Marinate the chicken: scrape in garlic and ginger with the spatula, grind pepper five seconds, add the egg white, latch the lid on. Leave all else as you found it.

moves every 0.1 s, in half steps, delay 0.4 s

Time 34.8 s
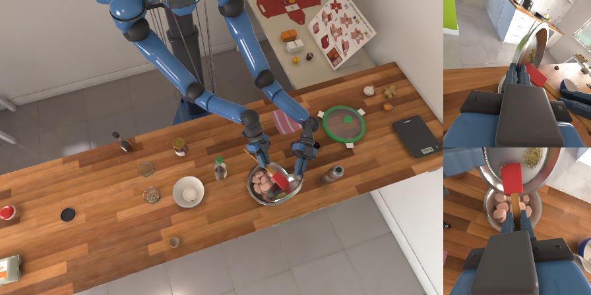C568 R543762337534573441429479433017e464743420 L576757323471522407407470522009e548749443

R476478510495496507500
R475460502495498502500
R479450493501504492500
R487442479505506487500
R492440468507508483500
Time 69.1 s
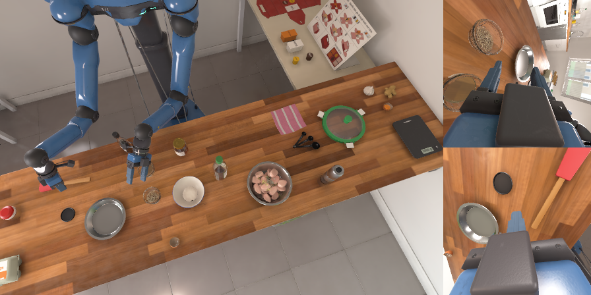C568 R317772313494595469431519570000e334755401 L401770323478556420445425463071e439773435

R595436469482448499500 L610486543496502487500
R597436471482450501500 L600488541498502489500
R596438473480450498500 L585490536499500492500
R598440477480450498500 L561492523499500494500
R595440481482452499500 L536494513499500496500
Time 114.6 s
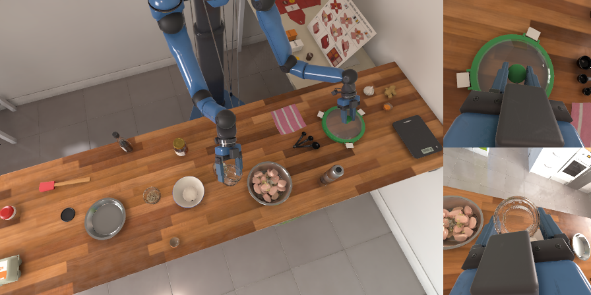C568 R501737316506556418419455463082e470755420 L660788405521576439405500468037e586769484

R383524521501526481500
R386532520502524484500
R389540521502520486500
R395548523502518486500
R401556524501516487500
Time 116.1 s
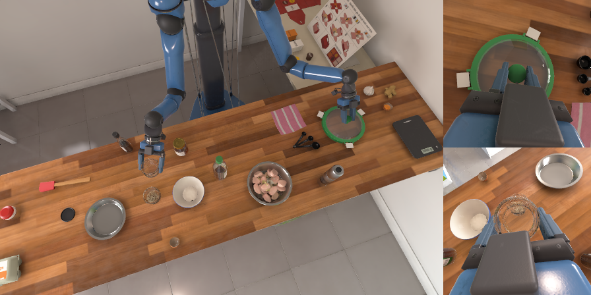C568 R412769334485561422401498517082e434777445 L660788405521576439405500468037e586769484

R495560502
R501542503
R502526501500500500512
hold
hold
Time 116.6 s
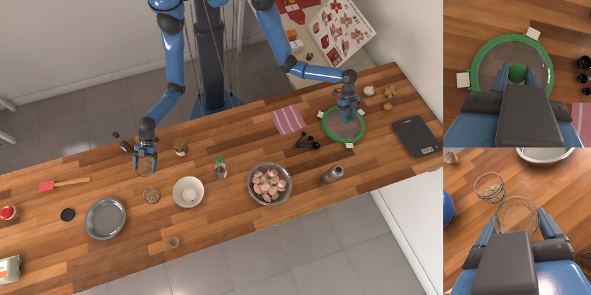C568 R399792340484561423402500520082e433781457 L660788405521576439405500468037e586769484

hold
hold
R500500500
hold
hold
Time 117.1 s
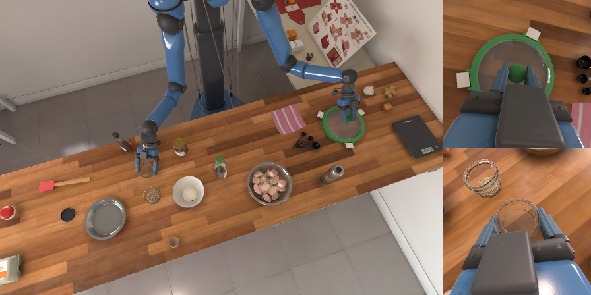C568 R399798340484561423402500520085e433782459 L660788405521576439405500468037e586769484

hold
hold
hold
hold
hold
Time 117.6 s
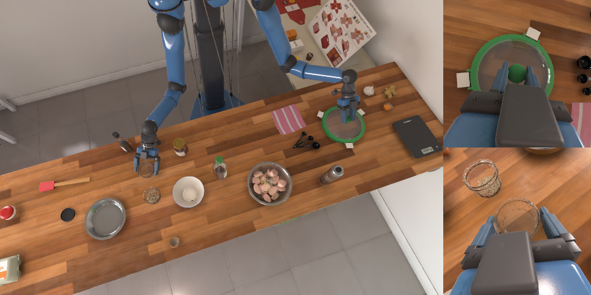C568 R399798340484561423402500520094e433782459 L660788405521576439405500468037e586769484

hold
hold
hold
hold
R501498503 L500500500
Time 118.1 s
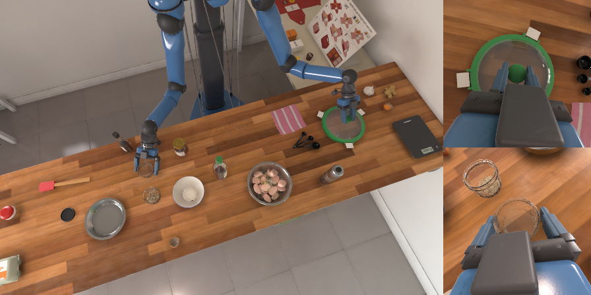C568 R399798340484561423402500520094e433782459 L660788405521576439405500468037e586769484

R502492510 L500490500
R504484521 L500476500
R508468538 L501454503
R513456553 L498440510
R520446560498494499500 L490432530
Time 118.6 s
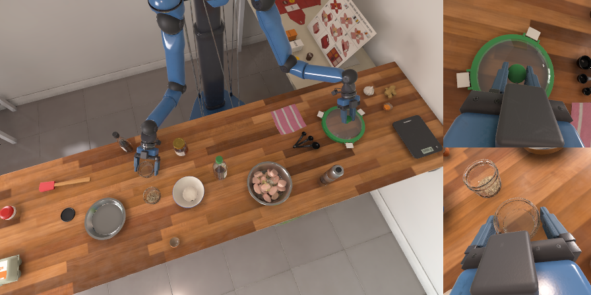C568 R399798340484561423402500520094e433782459 L660788405521576439405500468037e586769484

R534438560498486499500 L483434551
R556432554498474499500 L481444561
R577428545496462498460 L482454560
R590432538496454498460 L486468544
R600438535496452498460 L491482527
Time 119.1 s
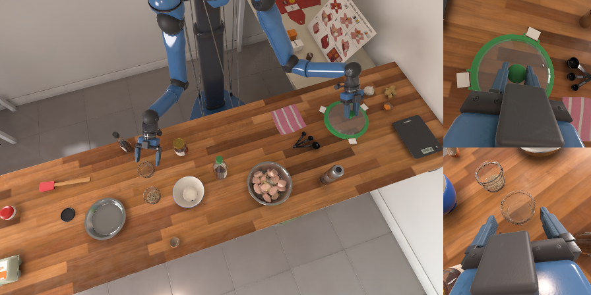C568 R402789351485561422402500519094e436784467 L659776408521576439405500468037e588768484

R608448532494452498500 L495492511
R616460529494452498460
R618472528494454498460
R622482525496456498460
R621490522496458498460
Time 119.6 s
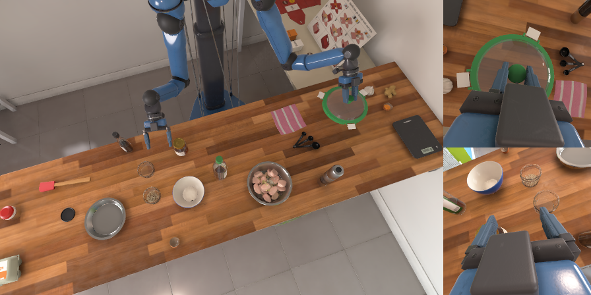C568 R424770364513559420401501484086e437784471 L655765421521576439405500468037e588769488

R622496520496462498472
R622500520496466498500
R620502520496470498500
R620506520496472498500
R620506520496474498500
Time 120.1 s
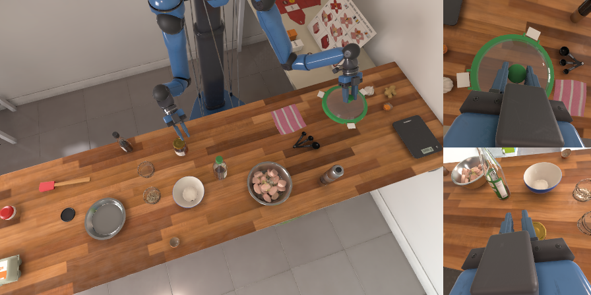C568 R456763372546555430416500445014e439784471 L654765421521576439405500468037e588769489

R617504521498476499500
R617504521499478497500
R617504521499480497500
R617504521498482499500
R616502522498482499500
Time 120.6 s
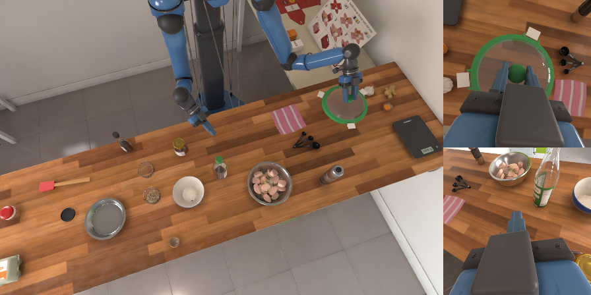C568 R489764377563553443434498425000e442784471 L654765421521576439405500468037e588769489

R616500522498484499500
R616498522498484499500
R617498525499484497500
R617498525499486497500
R615496526498488499500
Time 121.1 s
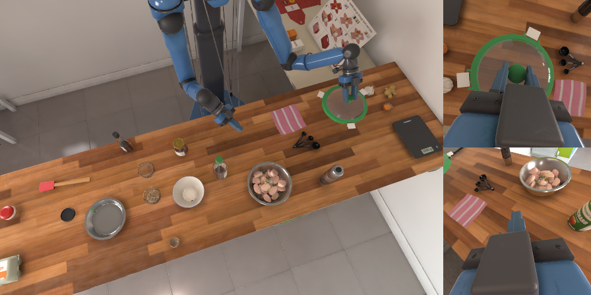C568 R521765383573552455449498414000e449783466 L654765421521576439405500468037e588769489

R614494528498488499500
R612494527498488499500
R603494523498490499500
R587492521498492499500
R560494516
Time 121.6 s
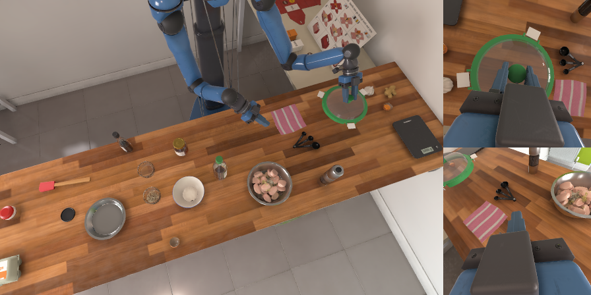C568 R553765390578551464460497408000e462780459 L654765421521576439405500468037e588769489

R537496511501496498500
R516498504
R504498502
hold
hold
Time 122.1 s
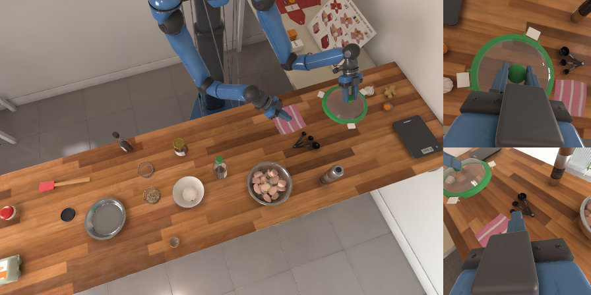C568 R578764396581550470468495405000e475774455 L655765421521576439405500468037e588769489

hold
hold
hold
L499498502
hold
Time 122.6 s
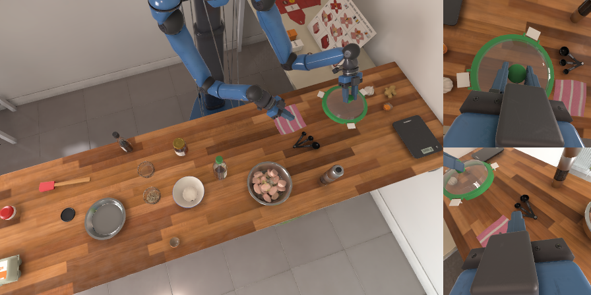C568 R580764396582550471469496405000e476774454 L654765421521576439405500468037e588769489

R499500502
hold
hold
hold
B500500495
